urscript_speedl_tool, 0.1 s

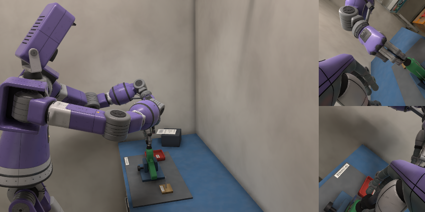R -76 591 1349, 0 100 -1, -25 1 97, 27, tips 16 26 124, 24 67 125, 6 67 126, -10 43 56. L -38 536 1493, 37 91 -20, -24 30 92, 18, tips 15 -30 125, 24 -63 125, 6 -63 125, -10 -40 66. Base. Camera 771, -1 29 96, 100 4 0

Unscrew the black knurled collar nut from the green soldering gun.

speedl(in_tool([0.007, 0.002, 0.006, 0.02, -0.02, 1.54]), a=5) # right
rq_move(177) # right
set_thumb([0.000, 0.000, 0.000]) # right
set_index([0.000, 0.000, 0.000]) # right
set_middle([0.000, 0.015, 0.000]) # right
set_ring([0.000, 0.000, 0.000]) # right
speedl(in_tool([0.000, 0.000, 0.000, 0.00, 0.00, 0.00]), a=5) # left
rq_move(207) # left
set_thumb([0.000, 0.000, 0.000]) # left
set_index([0.000, 0.000, 0.000]) # left
set_middle([0.000, 0.000, 0.000]) # left
set_ring([0.000, 0.000, 0.000]) # left
set_base([0.000, 0.000, 0.00])
